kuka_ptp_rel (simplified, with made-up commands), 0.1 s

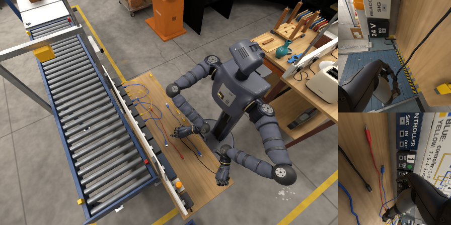R joints 89 -3 -116 103 49 -115 82, 456 -41 101, 10 -76 -64, 99 14 0, 71, tips 15 -12 123, 15 105 124, 6 43 75, -10 40 66, -21 40 59. L joints 105 60 -147 133 23 -99 81, 393 415 86, -11 74 -67, -99 -15 0, 2, tips 18 -35 106, 19 -58 108, 6 -45 63, -10 -43 56, -22 -42 51. Torso joints 767. Base. Camera 742 351 1227, -24 -43 -87, -85 52 -2

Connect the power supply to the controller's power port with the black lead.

R: PTP_REL {A1 0.06, A2 0.12, A3 -0.05, A4 -0.31, A5 -0.15, A6 0.33, A7 -0.33}
R: GRIP(60.6)
R: SET_thumb({thumb_x 0.0, thumb_y 11.5, thumb_z 1.6})
R: SET_index({index_x -0.1, index_y -12.1, index_z 2.0})
L: GRIP(0.0)
